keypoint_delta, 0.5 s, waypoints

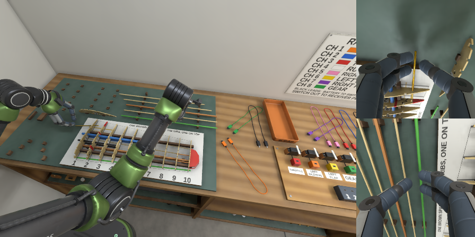R 27 549 458, 2 99 14, -14 14 -98, 9, tips 0 -14 146, 12 12 147, -12 13 147. L -456 587 436, 18 98 -2, 14 0 99, 9, tips 0 14 146, 12 -12 146, -12 -13 147. Base. Camera 650, 3 79 62, 100 -4 0

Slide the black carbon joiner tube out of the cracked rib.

R501500500500500504498501495t500500500i500500500m500500500 L584475434448504452449494462i500500500m500500500 B500500500
